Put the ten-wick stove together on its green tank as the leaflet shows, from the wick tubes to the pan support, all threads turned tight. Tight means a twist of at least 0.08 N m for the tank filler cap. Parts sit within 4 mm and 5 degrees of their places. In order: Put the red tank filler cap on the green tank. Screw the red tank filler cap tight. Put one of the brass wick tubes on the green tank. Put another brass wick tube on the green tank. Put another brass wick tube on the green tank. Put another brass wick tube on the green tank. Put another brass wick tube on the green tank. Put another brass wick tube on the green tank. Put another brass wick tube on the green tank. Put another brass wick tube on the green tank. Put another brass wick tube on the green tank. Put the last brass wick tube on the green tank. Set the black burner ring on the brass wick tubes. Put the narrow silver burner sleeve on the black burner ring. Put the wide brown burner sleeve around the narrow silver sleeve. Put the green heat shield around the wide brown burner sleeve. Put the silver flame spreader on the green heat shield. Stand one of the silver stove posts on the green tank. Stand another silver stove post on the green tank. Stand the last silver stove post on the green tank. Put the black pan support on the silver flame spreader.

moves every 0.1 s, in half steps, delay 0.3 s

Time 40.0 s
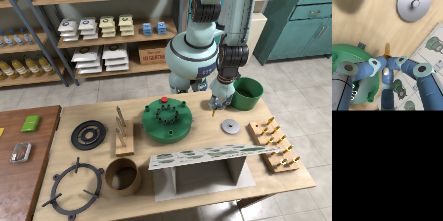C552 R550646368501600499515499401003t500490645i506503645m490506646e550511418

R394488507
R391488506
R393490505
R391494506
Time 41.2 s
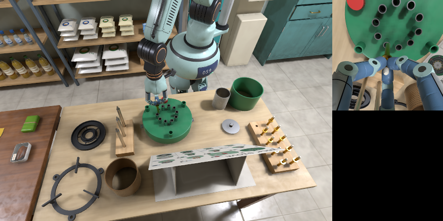C552 R487645373501600500514500401003t500490645i506503645m490506646e520515418

hold
R502502498501500504500
R504504497499500506500
R506504497499500506500
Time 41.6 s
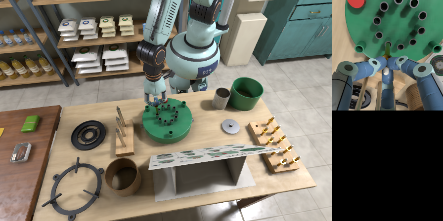C552 R487646373500600500514500401003t500490645i506503645m490506646e520516418

R506502499501500506500
R504506499501500504500
R502510500
R500510500
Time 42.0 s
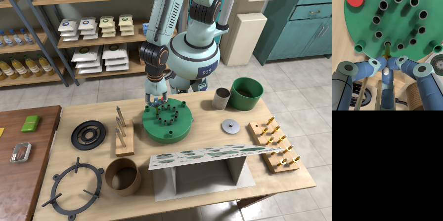C552 R487646372496600500514500401003t500490645i506503645m490506646e521516417

R500510500
R500510500
R500510500
R500510500
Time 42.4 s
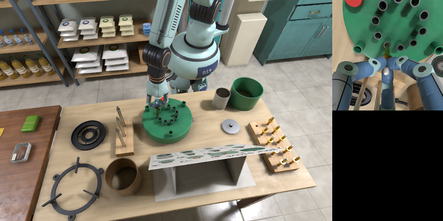C552 R488648372495600500514501401003t500490645i506503645m490506646e521516416

R500510500
R500510500
R500510500
R500510500
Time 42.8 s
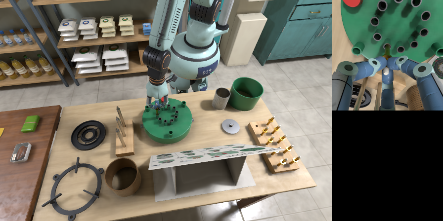C552 R488650372495600500514501401003t500490645i506503645m490506646e520518415

R500510500t499514492i484492490
R500510500
R500510500
R500506500
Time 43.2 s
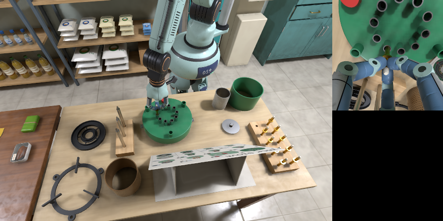C552 R488653372495600500514501401003t500490645i506503645m490506646e520519414

hold
hold
Rt500507496i492496495m510494494
Rt500501500i499500500m501500500
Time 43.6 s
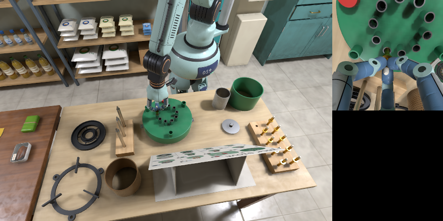C552 R487654372495600500514501401003t500490645i506504645m490506646e519520413

Rt500498500i502501500m498501500
R500496500t500496500i503502500m497502500
R500472500t500491500i510506500m493504500
R502446500t500491500i510506500m493504500
R514442499t500495501i507504501m496502501
R532452496
